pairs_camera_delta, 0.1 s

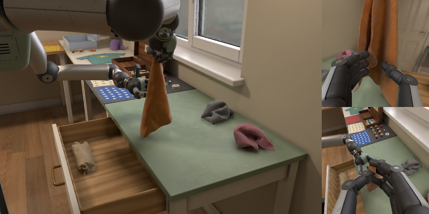R -3 -189 1054, -8 25 96, 99 -5 9, 0, tips 0 -9 146, 23 -4 145, 0 8 148, -23 -3 145. L -27 -54 1166, 65 30 -70, -76 26 -59, 26, tips 0 22 145, 23 -22 146, 0 -22 146, -23 -21 146. Base. Camera 1327, -1 -92 -39

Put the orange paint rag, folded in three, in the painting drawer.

R: position x=+0 y=+0 z=+0 thumb thumb_x=+0 thumb_y=+11 thumb_z=-5 index index_x=+0 index_y=+0 index_z=+0 middle middle_x=+0 middle_y=-9 middle_z=-4 ring ring_x=+0 ring_y=+0 ring_z=+0 | L: position x=+3 y=+1 z=-2 rotation rx=+0.0 ry=-0.1 rz=+0.0 grip=+1 thumb thumb_x=+0 thumb_y=+1 thumb_z=+1 index index_x=+0 index_y=+1 index_z=+0 middle middle_x=+0 middle_y=+1 middle_z=+0 ring ring_x=+0 ring_y=+1 ring_z=+0 | base forward=+0 left=+0 turn_left=+0.0
